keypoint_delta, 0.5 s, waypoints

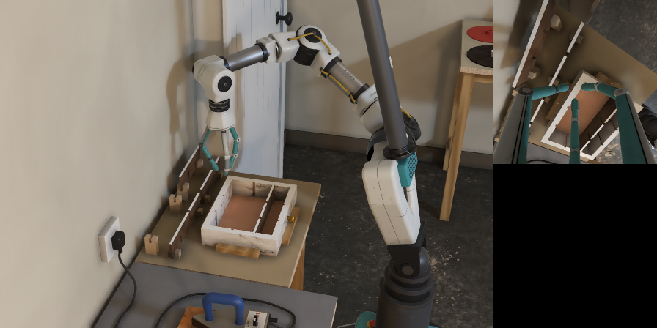R -74 1183 1851, 3 100 -2, 97 -4 -25, 30, tips 0 -21 199, 19 11 199, -19 11 199. Camera 2112, 0 53 85, 100 0 0

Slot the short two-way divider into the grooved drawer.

R468529542488496505479503507t500500500i501500500m500500500
